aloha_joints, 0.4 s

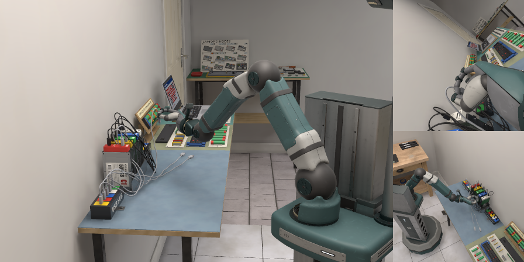R joints 93 29 107 -49 98, 57 -704 235, 56 -82 12, -82 -57 -9, 0, tips 19 39 107, 23 52 109, 7 45 62. Torso joints 494. Base. Camera 1143 646 681, -66 -69 -29, -72 70 -2
[1.619, 0.510, 1.865, -0.847, 1.715, 0.00, 0.019, 0.039, 0.107, 0.023, 0.052, 0.109, 0.007, 0.045, 0.062, 0.494, 0.000, 0.000, 0.000]

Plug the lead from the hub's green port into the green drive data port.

[1.620, 0.509, 1.866, -0.848, 1.716, 0.00, 0.018, 0.047, 0.102, 0.021, 0.044, 0.104, 0.007, 0.045, 0.062, 0.494, 0.060, -0.001, -0.006]
